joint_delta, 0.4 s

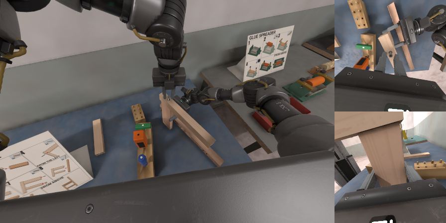R joints 68 28 -113 73 7 72 -121, 457 -52 131, -50 86 0, 86 50 -1, 70. L joints 125 -11 -115 95 -55 32 12, 448 -61 285, 0 0 -100, -11 -99 0, 20. Torso joints 734. Base. Camera 120 -10 657, 56 -8 -83, -14 -99 0

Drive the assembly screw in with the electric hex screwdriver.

R499499500497496499505490 L539586559656483477587547 B500500500
